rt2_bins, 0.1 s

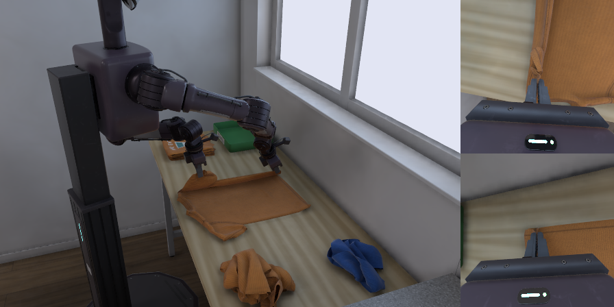R 634 -152 50, 50 11 -86, -25 -93 -27, 2. L 309 -49 99, 18 9 -98, -25 -96 -14, 3. Base. Camera -412 -1241 892, 53 72 -45, 80 -60 -1

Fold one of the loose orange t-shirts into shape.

0 128 126 128 129 128 128 253 128 126 128 129 128 128 255 128 128 128
